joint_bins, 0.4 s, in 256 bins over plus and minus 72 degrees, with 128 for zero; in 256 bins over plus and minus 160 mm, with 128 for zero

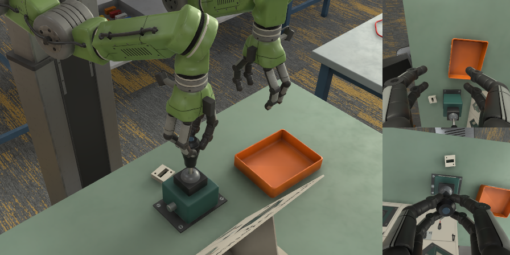R joints -4 -29 89 52 122 145 43, 461 -172 187, 0 0 -100, 13 99 0, 12, tips 20 -13 145, 18 15 146, -18 13 145, -18 -14 145. L joints -18 -6 58 67 104 165 -73, 487 70 181, 0 0 -100, 97 -26 0, 75, tips 18 45 147, 18 -45 147, -18 -45 147, -18 45 147. Torso joints 826. Base. Camera 853 -740 827, -43 62 -65, 82 57 0

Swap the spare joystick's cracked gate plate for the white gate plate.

128 128 129 127 127 129 44 0 128 126 129 128 130 129 128 130 130 128 126 130 128 127 130 126 128 128 128 152 128 128 128 128 128 128 128 128 128 128 128 128 126 128 128 128
